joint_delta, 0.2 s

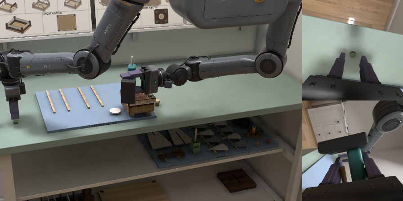R joints 0 3 -45 81 -49 8 80, 235 232 964, -7 100 -2, -6 2 100, 51. L joints 13 18 45 62 -26 -83 -112, 390 606 824, 0 0 -100, 100 0 0, 38. Torso joints 645. Base. Camera -1166 676 1630, 83 -33 -44, -35 -94 4

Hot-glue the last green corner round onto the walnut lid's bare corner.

R503499499498498501501497 L499499499502500500501500 B500500500
